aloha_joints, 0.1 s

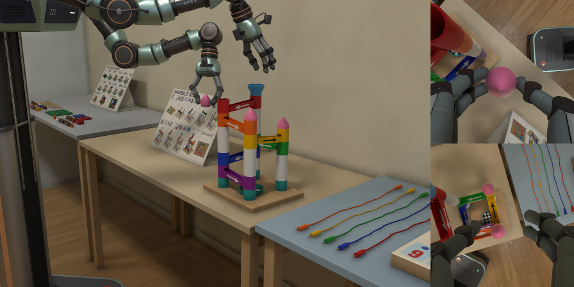R joints 64 -16 40 -2 -82 70, 755 -43 444, 36 16 -92, 52 -85 6, 56, tips 0 -37 146, 12 36 147, -12 36 147. L joints 31 -5 78 15 -110 1, 560 124 309, -6 -32 -95, -99 13 1, 32, tips 0 25 145, 12 -25 147, -12 -25 146. Torso joints 886. Base. Camera 771 -1382 566, -11 96 -26, 99 12 -1
[0.545, -0.092, 1.355, 0.268, -1.928, 0.015, 0.26, 0.000, 0.025, 0.145, 0.012, -0.025, 0.147, -0.012, -0.025, 0.146, 1.116, -0.271, 0.706, -0.037, -1.429, 1.224, 0.44, 0.000, -0.037, 0.146, 0.012, 0.036, 0.147, -0.012, 0.036, 0.147, 0.886, 0.000, 0.000, 0.000]

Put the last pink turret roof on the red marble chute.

[0.667, -0.139, 1.296, 0.221, -1.927, 0.187, 0.14, 0.000, 0.013, 0.141, 0.012, -0.016, 0.144, -0.012, -0.016, 0.144, 1.114, -0.272, 0.711, -0.038, -1.431, 1.224, 0.44, 0.000, -0.037, 0.146, 0.012, 0.036, 0.147, -0.012, 0.035, 0.147, 0.886, 0.000, 0.000, 0.000]
